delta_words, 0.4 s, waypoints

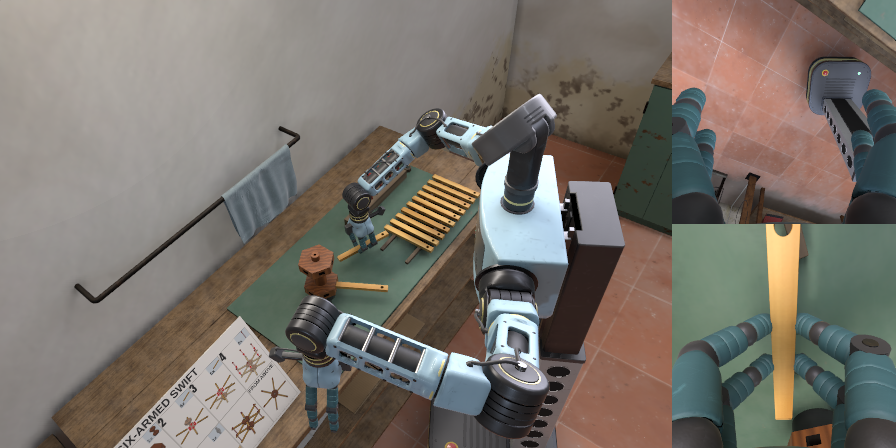R -63 1335 1142, 1 100 0, 51 0 -86, 11, tips 19 -14 130, 19 13 130, -19 13 130, -19 -14 130. L -115 921 447, 0 100 0, 17 0 99, 112, tips 19 66 131, 19 -66 131, -19 -66 131, -19 66 131. Base. Camera 1404, -8 73 68, 99 11 0

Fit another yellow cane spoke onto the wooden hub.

R left 47 near 34 tipnear 1 ccw 20 close 11t500522489i500467479m500467479r500533479 L right 0
